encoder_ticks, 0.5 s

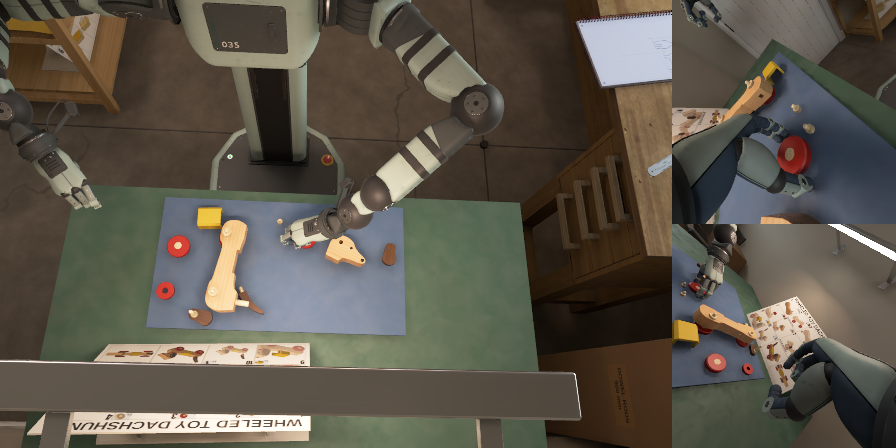R joints 150 106 41 128 51 -6 -99, 420 -287 187, 26 22 -94, 72 60 34, 16, tips 14 19 91, 14 59 91, 5 37 62, -8 34 55. L joints 93 46 61 106 29 -9 -113, 432 116 18, 0 1 -100, -13 99 1, 62, tips 13 -2 105, 20 -76 106, 5 -77 105, -8 -34 55. Torso joints 791. Base. Camera 755 123 1065, -32 6 -95, -1 100 6
3760,3249,2517,3508,2625,1975,925,16,14,19,91,14,59,91,5,37,62,-8,34,55,3101,2572,2738,3255,2381,1942,762,62,13,-2,105,20,-76,106,5,-77,105,-8,-34,55,791,0,0,2048

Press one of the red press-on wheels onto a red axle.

3760,3248,2516,3507,2624,1975,925,17,14,19,91,14,59,91,5,37,61,-8,34,55,3103,2573,2735,3257,2379,1943,755,62,13,-2,105,20,-76,106,5,-76,105,-8,-34,55,791,0,0,2048
